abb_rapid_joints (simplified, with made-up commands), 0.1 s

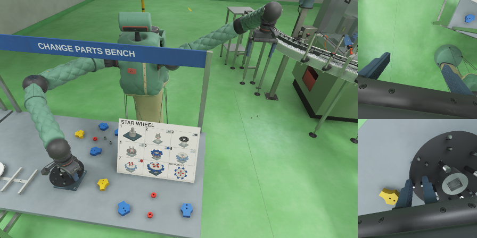R joints 96 29 -101 72 -83 84 69, 958 -162 80, 0 0 -100, -45 -89 0, 21. L joints 35 119 -11 98 119 -112 2, 418 739 514, 0 0 -100, 0 -100 0, 110. Torso joints 583. Base. Camera 1503 354 970, -75 -2 -66, -5 100 3
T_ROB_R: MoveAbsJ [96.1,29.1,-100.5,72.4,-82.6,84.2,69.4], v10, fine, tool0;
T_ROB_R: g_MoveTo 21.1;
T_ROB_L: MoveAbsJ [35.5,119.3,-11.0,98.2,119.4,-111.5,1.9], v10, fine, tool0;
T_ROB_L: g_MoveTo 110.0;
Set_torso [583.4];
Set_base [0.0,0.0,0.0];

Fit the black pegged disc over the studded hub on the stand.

T_ROB_R: MoveAbsJ [96.1,29.0,-100.5,72.3,-82.6,84.3,69.4], v10, fine, tool0;
T_ROB_R: g_MoveTo 36.1;
